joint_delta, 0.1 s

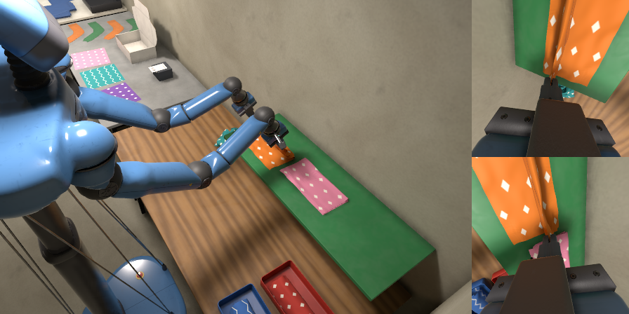R joints -9 49 65 -5 -86 -81, 781 -119 396, 48 0 -88, 88 0 48, 3. L joints -10 49 64 -5 -85 -81, 782 105 396, 47 0 -88, -88 1 -47, 2. Torso joints 845. Base. Camera 73 -854 1348, 38 58 -72, 85 -53 2

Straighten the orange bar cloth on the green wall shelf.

R501506480508460500497 L502506480510460499498 B500500500
